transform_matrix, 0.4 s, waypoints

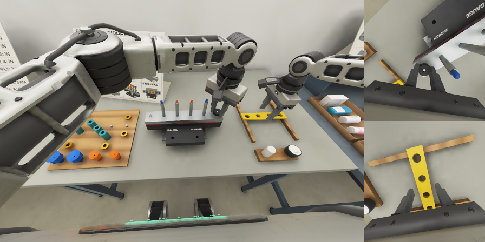R 447 -387 38, 0 0 -100, 100 0 0, 54. L 413 -152 94, 0 0 -100, 74 67 0, 27. Base. Head -3 52. Camera 115 -4 426, 61 -3 -79, -5 -100 0
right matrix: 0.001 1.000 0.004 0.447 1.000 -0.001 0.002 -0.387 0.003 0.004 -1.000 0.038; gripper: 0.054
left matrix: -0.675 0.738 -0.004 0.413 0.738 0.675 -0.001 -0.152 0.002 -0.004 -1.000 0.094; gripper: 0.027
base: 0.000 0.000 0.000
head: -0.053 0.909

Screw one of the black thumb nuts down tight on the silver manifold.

right matrix: 0.008 1.000 -0.004 0.448 1.000 -0.008 0.008 -0.386 0.008 -0.004 -1.000 0.038
left matrix: -0.678 0.735 -0.003 0.413 0.735 0.678 0.000 -0.152 0.002 -0.003 -1.000 0.095; gripper: 0.038
base: 0.000 0.000 -0.001
head: -0.053 0.908
